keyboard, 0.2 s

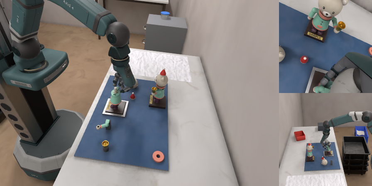R -54 450 543, -45 85 28, 73 53 -44, 11, tips 16 28 124, 16 63 125, 7 45 63. Camera 554, 5 66 75, 100 -7 0

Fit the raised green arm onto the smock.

> z3 thumb -1 3 0 index -1 -1 0 middle 0 0 4
